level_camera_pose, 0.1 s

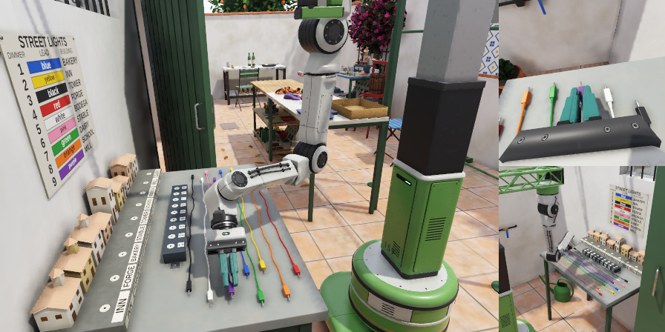R -62 525 568, 13 59 -80, -98 -4 -18, 11. Base. Camera 562, -1 38 92, 100 3 0
R484631392513559420402496482011 B500500500

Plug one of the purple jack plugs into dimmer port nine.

R481621396504565425403483480000
